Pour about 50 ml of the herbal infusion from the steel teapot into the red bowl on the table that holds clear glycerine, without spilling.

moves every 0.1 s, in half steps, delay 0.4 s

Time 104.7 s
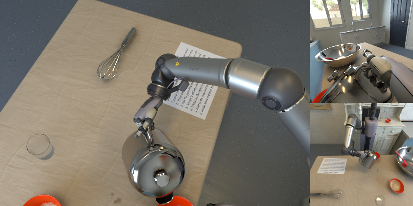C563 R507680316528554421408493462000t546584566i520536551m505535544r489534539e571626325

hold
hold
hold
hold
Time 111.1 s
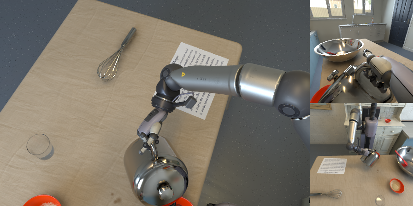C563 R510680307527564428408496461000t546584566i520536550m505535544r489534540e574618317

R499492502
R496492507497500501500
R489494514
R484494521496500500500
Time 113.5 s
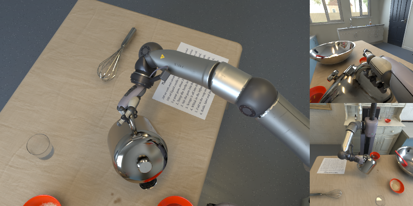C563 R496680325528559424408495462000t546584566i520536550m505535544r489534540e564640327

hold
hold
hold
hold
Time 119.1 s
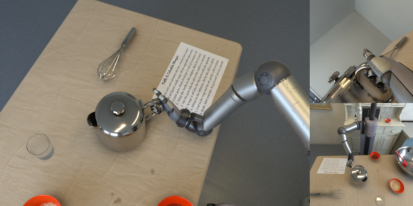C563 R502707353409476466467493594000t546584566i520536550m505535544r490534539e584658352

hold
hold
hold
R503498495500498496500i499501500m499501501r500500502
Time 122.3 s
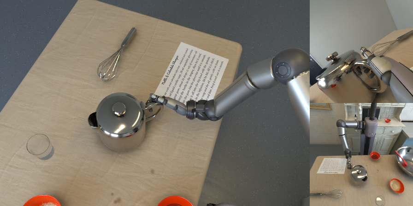C563 R506712349418516445445504584000t554581567i520568588m504570594r489565589e590641350

R546478539504500490500
R555464533504500486500
R555450526506500483500
R552440519507500481500
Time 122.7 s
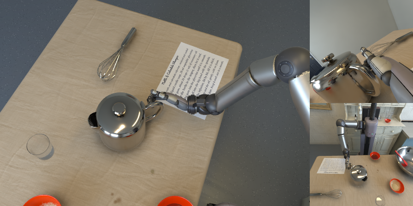C563 R508712355419517444444505583000t554581567i520568588m504570594r489565589e593640351

R549438517508500479500
R547440516508500479500
R542444515507500481500
R536454511505500484500
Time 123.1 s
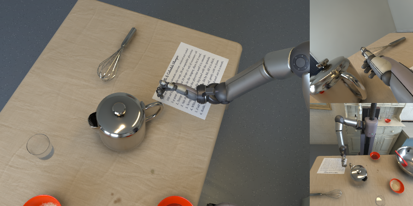C563 R517706360421525444444507583000t554581567i520568588m504570594r489565589e601630349

R528464508505500489500
R517476506503500492500
hold
hold
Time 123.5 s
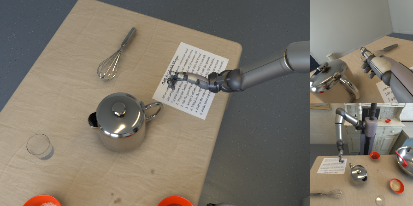C563 R525696363424537446445510583000t554581567i520568588m504570594r489565589e606619342

hold
hold
hold
hold
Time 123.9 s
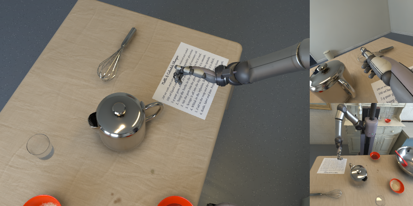C563 R528693364426541446446511583000t554581567i520568588m504570594r489565589e607616339

R498500496
hold
R497500498
hold
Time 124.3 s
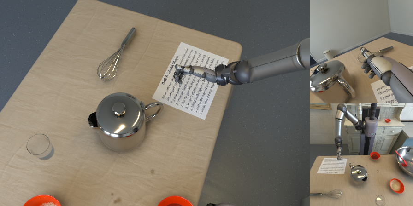C563 R528693365426541446446511583000t554581567i520568588m504570594r489565589e607616339

hold
hold
hold
hold
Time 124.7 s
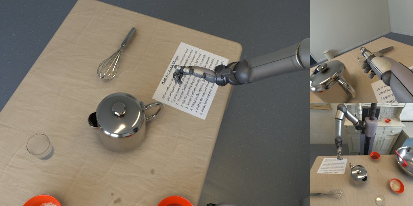C563 R528693364426541446446511583000t554581567i520568588m504570594r489565589e607616339

hold
hold
hold
hold
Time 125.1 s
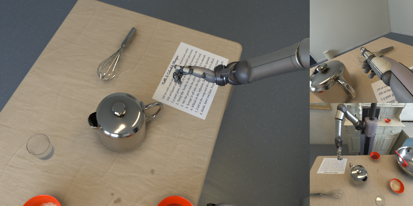C563 R528693364426541446446511583000t554581567i520568588m504570594r489565589e607616339

hold
hold
hold
hold
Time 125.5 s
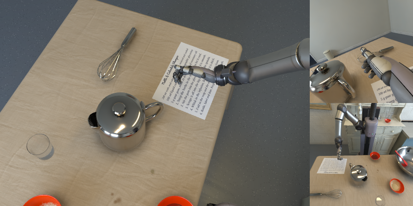C563 R528693365426541446446511583000t554581567i520568588m504570594r489565589e607616339

hold
hold
hold
hold
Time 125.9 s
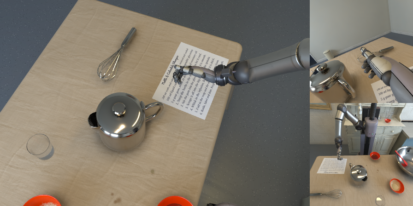C563 R528693365426541446446511583000t554581567i520568588m504570594r489565589e607616339

hold
hold
hold
hold
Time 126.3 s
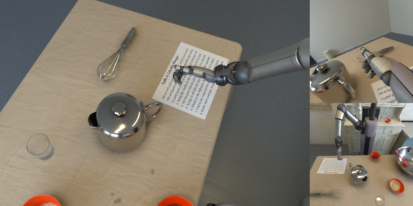C563 R528693365426541446446511583000t554581567i520568588m504570594r489565589e607616339

done
